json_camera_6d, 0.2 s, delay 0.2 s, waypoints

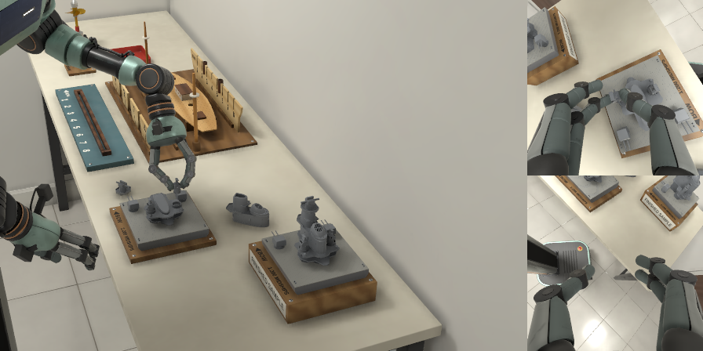R -332 142 1350, 37 44 82, 91 -1 -41, 57, tips 0 -38 145, 12 37 147, -12 37 147. L -196 15 1738, 21 98 -7, -96 22 16, 15, tips 0 14 146, 12 -25 147, -12 -11 148. Base. Camera 1041, 1 -86 -52
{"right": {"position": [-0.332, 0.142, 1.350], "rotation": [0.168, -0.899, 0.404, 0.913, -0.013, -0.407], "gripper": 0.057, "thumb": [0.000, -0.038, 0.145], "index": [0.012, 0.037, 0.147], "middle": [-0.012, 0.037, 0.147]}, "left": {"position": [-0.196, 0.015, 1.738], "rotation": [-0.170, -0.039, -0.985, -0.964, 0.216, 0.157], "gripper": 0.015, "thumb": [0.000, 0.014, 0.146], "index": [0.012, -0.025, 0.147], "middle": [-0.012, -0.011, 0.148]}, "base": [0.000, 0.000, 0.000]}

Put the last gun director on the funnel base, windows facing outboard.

{"right": {"position": [-0.331, 0.143, 1.350], "rotation": [0.167, -0.901, 0.401, 0.915, -0.010, -0.404], "gripper": 0.057, "thumb": [0.000, -0.038, 0.145], "index": [0.012, 0.037, 0.147], "middle": [-0.012, 0.037, 0.147]}, "left": {"position": [-0.199, 0.031, 1.754], "rotation": [-0.164, -0.034, -0.986, -0.963, 0.222, 0.152], "gripper": 0.001, "thumb": [0.000, 0.004, 0.142], "index": [0.012, -0.025, 0.147], "middle": [-0.012, 0.004, 0.141]}, "base": [0.000, -0.001, -0.001]}
